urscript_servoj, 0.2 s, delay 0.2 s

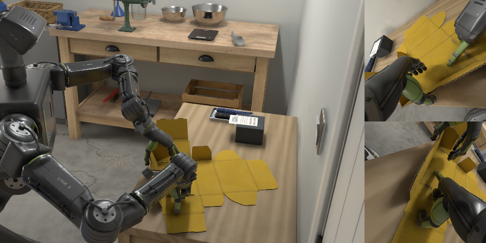R joints 61 42 -64 91 89 -73 -46, 477 -153 -5, 0 -13 -99, 6 99 -13, 62, tips 15 18 106, 26 146 94, 6 44 74, -10 40 66, -21 39 60. L joints 89 26 -98 114 52 -80 92, 451 27 49, -7 -3 -100, -100 4 7, 73, tips 15 -2 124, 21 -89 126, 4 -90 125, -13 -90 122, -27 -88 110. Torso joints 341. Base. Camera 307 -1212 871, 15 87 -47, 99 -16 3
servoj([1.0565, 0.7352, -1.1254, 1.5901, 1.5554, -1.2795, -0.7982]) # right
rq_move(91) # right
set_thumb([0.015, 0.018, 0.106]) # right
set_index([0.026, 0.146, 0.094]) # right
set_middle([0.006, 0.044, 0.074]) # right
set_ring([-0.010, 0.040, 0.066]) # right
set_little([-0.021, 0.039, 0.060]) # right
servoj([1.5509, 0.4562, -1.7125, 1.9931, 0.9129, -1.4011, 1.6052]) # left
rq_move(62) # left
set_thumb([0.015, -0.002, 0.124]) # left
set_index([0.021, -0.089, 0.126]) # left
set_middle([0.004, -0.090, 0.125]) # left
set_ring([-0.013, -0.090, 0.122]) # left
set_little([-0.027, -0.088, 0.110]) # left
set_torso([0.341])
set_base([0.000, 0.000, 0.0000])

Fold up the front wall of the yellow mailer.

servoj([1.0680, 0.7214, -1.1370, 1.5604, 1.5466, -1.3016, -0.7977]) # right
rq_move(131) # right
set_thumb([0.016, 0.017, 0.106]) # right
set_index([0.029, 0.134, 0.106]) # right
set_ring([-0.010, 0.040, 0.065]) # right
set_little([-0.021, 0.039, 0.059]) # right
servoj([1.4798, 0.4477, -1.7624, 1.9509, 0.8323, -1.3463, 1.6194]) # left
rq_move(76) # left
set_thumb([0.015, -0.006, 0.125]) # left
set_middle([0.004, -0.089, 0.125]) # left
set_little([-0.028, -0.091, 0.108]) # left
set_torso([0.342])
set_base([0.000, 0.000, 0.0004])
